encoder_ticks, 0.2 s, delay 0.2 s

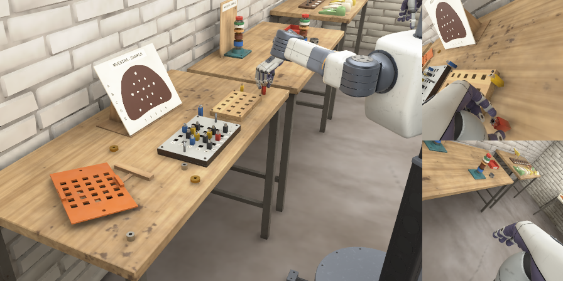R joints 117 75 -72 128 -95 113 -106, 398 -341 328, 0 0 -100, 88 -48 0, 96, tips 15 -12 123, 21 106 124, 4 106 125, -13 107 122, -28 104 102. L joints 90 3 -107 49 73 -100 127, 677 122 43, 0 0 -100, -13 -99 0, 13, tips 15 -27 124, 15 -67 126, 7 -43 74, -10 -40 66, -21 -40 59. Torso joints 657. Base. Camera -732 1107 726, 77 -40 -49, -46 -89 0
3384,2896,1225,3509,972,3338,848,96,15,-12,123,21,106,124,4,106,125,-13,107,122,-28,104,102,3077,2083,825,2603,2875,907,3497,13,15,-27,124,15,-67,126,7,-43,74,-10,-40,66,-21,-40,59,657,0,0,2048

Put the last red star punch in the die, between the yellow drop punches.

3384,2896,1225,3510,972,3338,848,96,15,-12,123,21,106,124,4,106,125,-13,107,122,-28,104,102,3076,2082,825,2601,2874,908,3497,6,15,-31,125,16,-61,126,7,-44,74,-10,-40,66,-21,-40,59,657,0,0,2048
